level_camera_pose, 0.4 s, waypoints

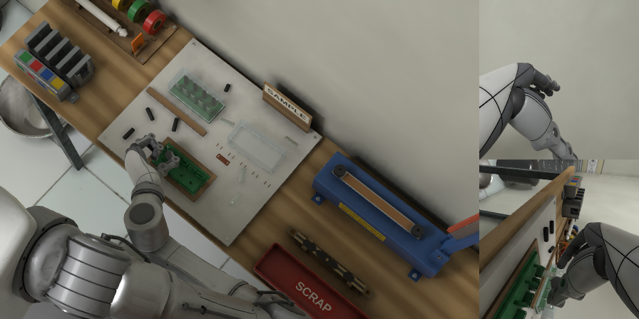R -143 1619 564, 54 53 66, -76 -2 64, 7, tips 17 34 122, 18 67 123, 7 47 80, -11 43 71. L -308 967 662, 96 28 -7, -17 33 -93, 104, tips 9 10 133, 25 -112 135, 7 -113 135, -11 -113 131. Camera 1665, 1 95 32, 100 -1 0
R464905391554553566424498564007t500500500i500500500m500500500r500500500 L423742415596528493483533407104t500500500i500500500m500500500r500500500

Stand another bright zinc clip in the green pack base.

R465904390554553566423498564007i500501500r500500499
